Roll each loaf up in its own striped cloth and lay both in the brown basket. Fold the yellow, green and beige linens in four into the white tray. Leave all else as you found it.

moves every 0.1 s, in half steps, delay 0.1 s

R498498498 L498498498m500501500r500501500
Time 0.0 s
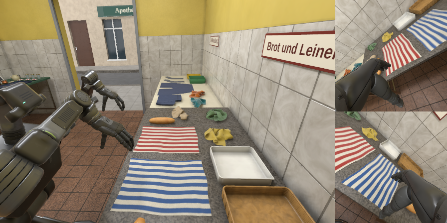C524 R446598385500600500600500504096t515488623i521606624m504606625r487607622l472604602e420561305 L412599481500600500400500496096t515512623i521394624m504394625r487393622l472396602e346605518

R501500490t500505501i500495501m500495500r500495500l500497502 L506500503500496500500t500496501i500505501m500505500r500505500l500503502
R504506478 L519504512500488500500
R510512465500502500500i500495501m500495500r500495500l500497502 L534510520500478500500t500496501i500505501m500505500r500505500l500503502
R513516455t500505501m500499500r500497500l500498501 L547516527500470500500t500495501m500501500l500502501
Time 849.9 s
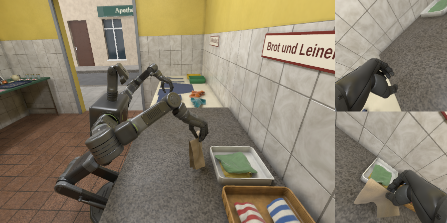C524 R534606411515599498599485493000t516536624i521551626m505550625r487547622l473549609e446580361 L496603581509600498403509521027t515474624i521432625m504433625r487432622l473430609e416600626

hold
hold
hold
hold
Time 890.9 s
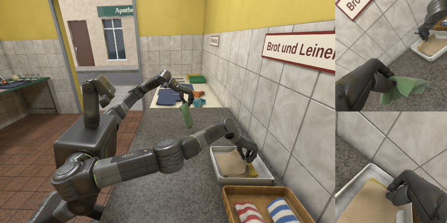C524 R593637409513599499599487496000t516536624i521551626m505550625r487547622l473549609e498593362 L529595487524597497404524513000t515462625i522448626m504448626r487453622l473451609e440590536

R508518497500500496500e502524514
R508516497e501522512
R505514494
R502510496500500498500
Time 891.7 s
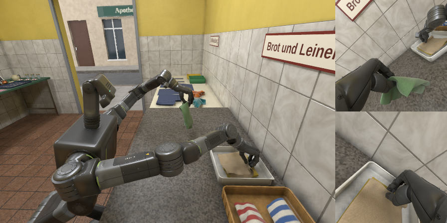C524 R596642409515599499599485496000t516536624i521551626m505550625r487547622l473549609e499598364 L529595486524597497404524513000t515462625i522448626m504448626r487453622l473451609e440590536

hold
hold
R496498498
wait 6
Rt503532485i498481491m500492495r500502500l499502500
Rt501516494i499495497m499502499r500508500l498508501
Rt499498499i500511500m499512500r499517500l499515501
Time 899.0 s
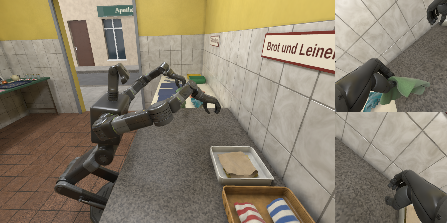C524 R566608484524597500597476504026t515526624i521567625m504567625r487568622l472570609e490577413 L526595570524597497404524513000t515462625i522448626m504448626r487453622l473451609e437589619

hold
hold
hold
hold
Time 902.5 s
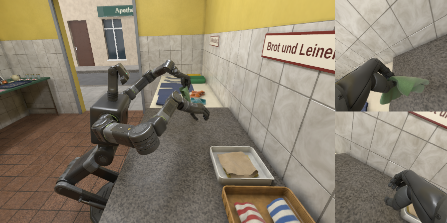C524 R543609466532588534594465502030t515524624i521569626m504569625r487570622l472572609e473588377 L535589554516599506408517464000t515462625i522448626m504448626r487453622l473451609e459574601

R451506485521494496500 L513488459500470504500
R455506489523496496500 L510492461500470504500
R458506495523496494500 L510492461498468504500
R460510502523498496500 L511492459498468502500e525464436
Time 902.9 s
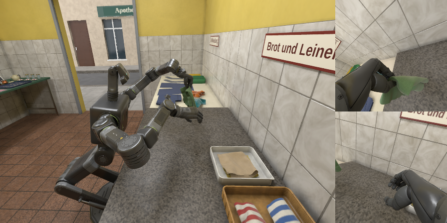C524 R534611464534581548592462500030t515524624i521569626m504569625r487570622l472572609e465594368 L538587545511599507418513444000t515462625i522448626m504448626r487453622l473451609e467567589

R459512508522500498500 L511492459498470502500e520458432
R460514514522502500500 L509490459498470502500e516460429
R462518520522502500500 L509492459498470502500e514466427
R465518526522500498500 L509494459498470502500e512468423
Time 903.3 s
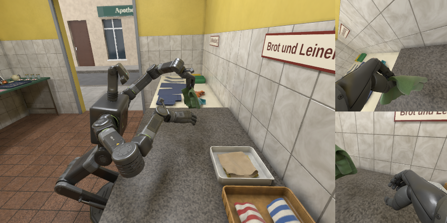C524 R525614467535571561592462492030t515524624i521569626m504569625r487570622l472572609e462600365 L540586536508599508433511427000t515462625i522448626m504448626r487453622l473451609e471559574

R464520532524500499500 L509494459498470502500e511472421
R464520538524500499500 L509492457498468502500e511478415
R467522543522500498500 L507494456498470502500e509484417
R476518538518500500500 L504496464498476500500e505490432
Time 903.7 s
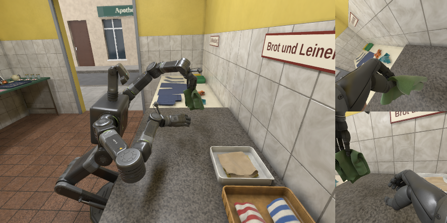C524 R518618475536559572592463486030t515524624i521569626m504569625r487570622l472572609e465607367 L542585526504600508451509413000t515462625i522448626m504448626r487453622l473451609e473554557

R480514534512500499500e524538521 L501498474498482500500e504494448
R483510530510500499500e519578526 L500496482498486500500e503498456
R482508536508498499500e516628542 L500496484498488500500e504500460
R484506532506496497500e503662561 L500498486498490500500
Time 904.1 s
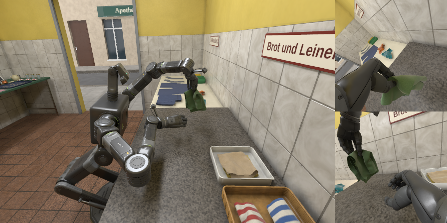C524 R515621482535553577592464483030t515524624i521569626m504569625r487570622l472572609e469624373 L543585521503600507461508408000t515462625i522448626m504448626r487453622l473451609e474553547

R492506515506502499500e482672572 L501498488500490500500
R500508498506506503500e474624553 L499498494
R498504498498500500500 L496502500500502500500
R498498496500500500500
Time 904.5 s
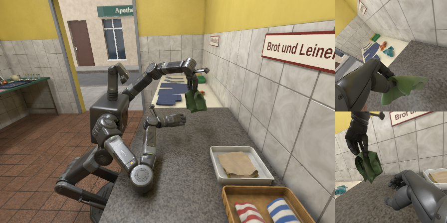C524 R514619483537551578591461483030t515524624i521569626m504569625r487570622l472572609e469636378 L543585520503600507465507407000t515462625i522448626m504448626r487453622l473451609e474553544

R498498496
hold
hold
R498494498
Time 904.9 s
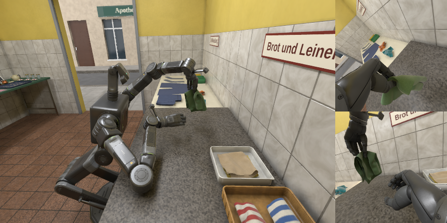C524 R514619483537551578591461483030t515524624i521569626m504569625r487570622l472572609e469636377 L543585521503600507464507407000t515462625i522448626m504448626r487453622l473451609e474553545

R498488498
R498482498 L498496498
R498480502
hold
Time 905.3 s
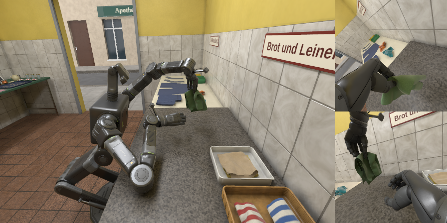C524 R514616482537551578591462483030t515524624i521569626m504569625r487570622l472572609e470634378 L543585520503600507464508407000t515462625i522448626m504448626r487453622l473451609e474553545

R498496504
R498500502
hold
R498498502
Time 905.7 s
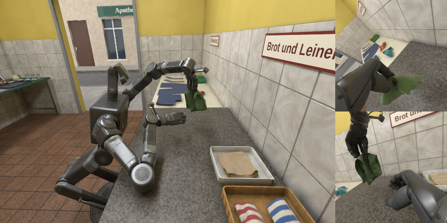C524 R514616483536551578591462483030t515524624i521569626m504569625r487570622l472572609e470634378 L543585520503600507464507407000t515462625i522448626m504448626r487453622l473451609e474553545

hold
hold
hold
hold
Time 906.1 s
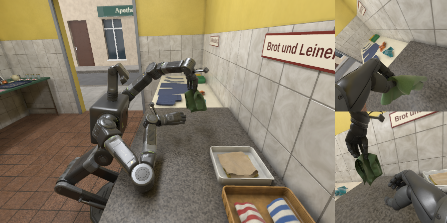C524 R514616483536551578591462483030t515524624i521569626m504569625r487570622l472572609e470634378 L543585520503600507464507407000t515462625i522448626m504448626r487453622l473451609e474553545

hold
hold
hold
hold
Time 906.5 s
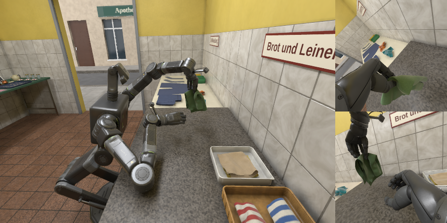C524 R514616483536551578591462483030t515524624i521569626m504569625r487570622l472572609e470634378 L543585520503600507464507407000t515462625i522448626m504448626r487453622l473451609e474553545

hold
hold
hold
hold
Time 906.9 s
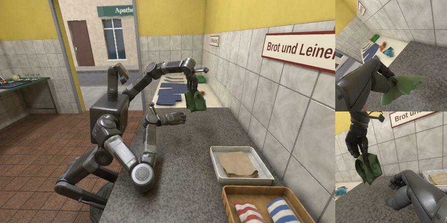C524 R514616483536551578591462483030t515524624i521569626m504569625r487570622l472572609e470634378 L543585520503600507464507407000t515462625i522448626m504448626r487453622l473451609e474553545

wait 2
Re503474488
Re504450480
Re502444480
Re502446484
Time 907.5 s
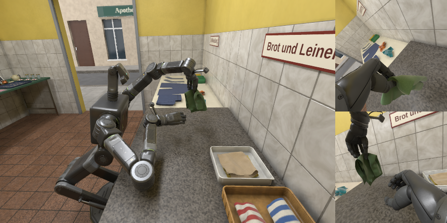C524 R514616483537551578591461483030t515524624i521569626m504569625r487570622l472572609e471626375 L543585520503600507464507407000t515462625i522448626m504448626r487453622l473451609e474553545

Re502448486
Re501454490
hold
hold
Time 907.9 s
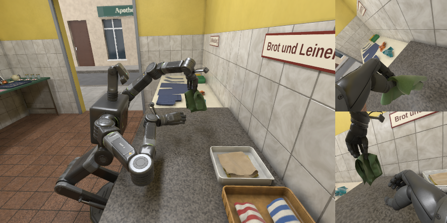C524 R514616483537551578591461483030t515524624i521569626m504569625r487570622l472572609e471617373 L543585520503600507464507407000t515462625i522448626m504448626r487453622l473451609e474553545

hold
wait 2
R496490502 L496490502e506504503
R496476502e493502505 L494476503e508498503
R496460502500500498500e487500509 L494460503500500498500e500482498
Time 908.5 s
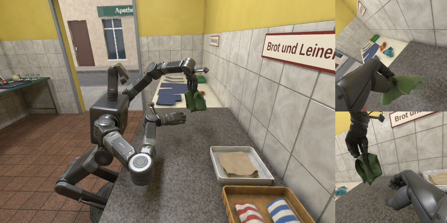C524 R514615483537551578591461483030t515524624i521569626m504569625r487570622l472572609e470617373 L543584520503600507464507407000t515462625i522448626m504448626r487453622l473451609e475553545

R494450503e485492510 L494448503e495470491
R496442504e485478510 L494440501e492464485
R498446502e485474508 L496448502e494466485
R500452502e485472506 L500454502e496468485
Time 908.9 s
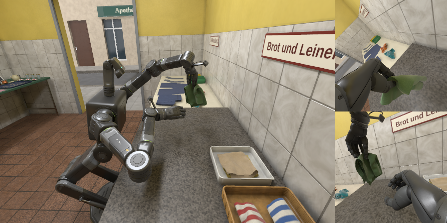C524 R513604483537551578590461483030t515524624i521569626m504569625r487570622l472572609e467613375 L542572520504600507464508407000t515462625i522448626m504448626r487453622l473451609e473545543

R500460502e485472504 L502460502e495468487
R500458502e485470504 L500458502e495468487
R498456502e487470505 L498458502e495468487
R500458502e487472507 L498460502e495470487
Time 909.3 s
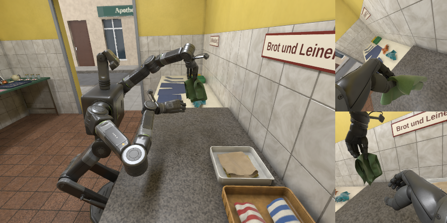C524 R514594483537551578590461483030t515524624i521569626m504569625r487570622l472572609e464606376 L542563520504600507464508407000t515462625i522448626m504448626r487453622l473451609e472538540

R500464502e487476507 L500462502e497472490
R500464502e487478507 L502464502e499472490
R500470502e485484508 L502472502e499472494
Re487496509 Le500482498
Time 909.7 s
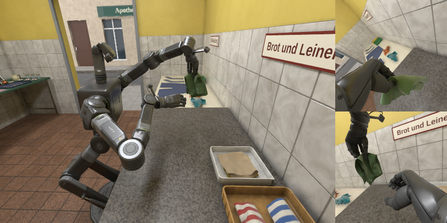C524 R514587483537551578590461483030t515524624i521569626m504569625r487570622l472572609e462602378 L543556520504600507464508407000t515462625i522448626m504448626r487453622l473451609e471532538

R500496502500500502500 L500496504500500502500
hold
L498496502
hold
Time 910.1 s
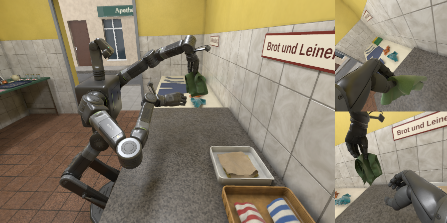C524 R515586483536552578591462483030t515524624i521569626m504569625r487570622l472572609e461602378 L543555520502600507464507407000t515462625i522448626m504448626r487453622l473451609e472532538

hold
hold
hold
hold
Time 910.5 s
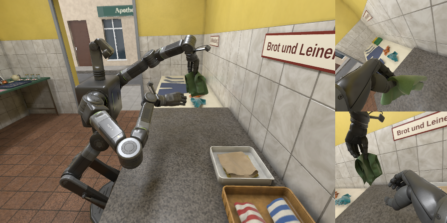C524 R514586483536551578591462483030t515524624i521569626m504569625r487570622l472572609e461602378 L543555520503600507464508407000t515462625i522448626m504448626r487453622l473451609e471532538

hold
hold
hold
hold
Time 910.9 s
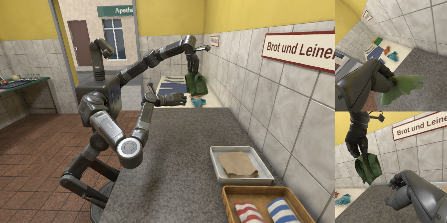C524 R514586483536551578591462483030t515524624i521569626m504569625r487570622l472572609e461602378 L543555520503600507464508407000t515462625i522448626m504448626r487453622l473451609e471532538

hold
hold
hold
hold
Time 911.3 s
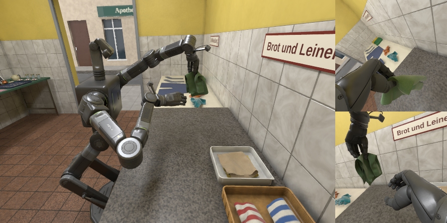C524 R514586483536551578591462483030t515524624i521569626m504569625r487570622l472572609e461602378 L543555520503600507464508407000t515462625i522448626m504448626r487453622l473451609e471532538

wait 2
R498498504
R505502511502500502500
R514508520503498506500
R523514531507498513500
R530516538508496517500
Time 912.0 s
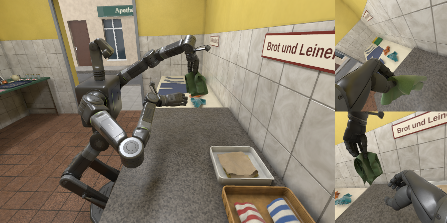C524 R517588486533551579593467483030t515524624i521569626m504569625r487570622l472572609e463603381 L543555520503600507464508407000t515462625i522448626m504448626r487453622l473451609e471532538

R532518540508496517500
R530516538506496515500
R523512531507498513500
R516508522505500509500
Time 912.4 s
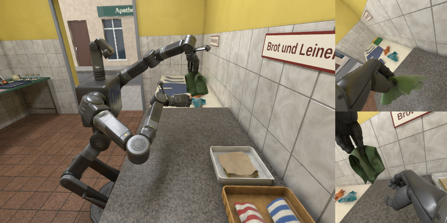C524 R524592494525550583596479484030t515524624i521569626m504569625r487570622l472572609e468604388 L543555520503600507464508407000t515462625i522448626m504448626r487453622l473451609e471532538

R507504511502500504500
hold
R498498502500500500500
hold
hold
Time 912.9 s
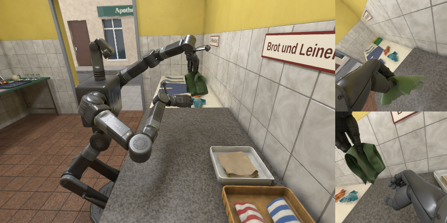C524 R525593495523550584597481484030t515524624i521569626m504569625r487570622l472572609e468605390 L543555520503600507464508407000t515462625i522448626m504448626r487453622l473451609e471532538

hold
R498496504
hold
R498498504
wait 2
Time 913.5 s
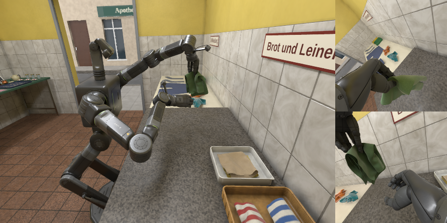C524 R525593496524550584597481484030t515524624i521569626m504569625r487570622l472572609e469605390 L543555520503600507464508407000t515462625i522448626m504448626r487453622l473451609e471532538

hold
R499496492502500500500 L496490500498508498500
R500494482506498503500 L496480498498514498500
R499492474508498503500 L494468495498522498500
R498490468510498503500 L495464491498528498500
